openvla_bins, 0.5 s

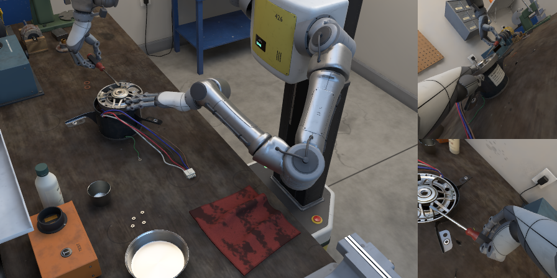R -391 -265 1509, 31 55 78, -71 67 -19, 17, tips 15 31 134, 27 64 135, 6 64 135, -11 63 132. L -155 -60 1412, -39 65 65, 90 42 11, 40, tips 30 -105 101, 30 -155 104, 6 -166 109, -22 -154 108. Camera 1810, 0 -76 -65

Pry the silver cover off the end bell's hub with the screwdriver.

128 130 127 128 128 128 4 128 128 128 127 124 125 128 128 128 128 129 128 128 128 128 128 128 128 62 128 128 128 127 128 128 127 129 128 130 126 126
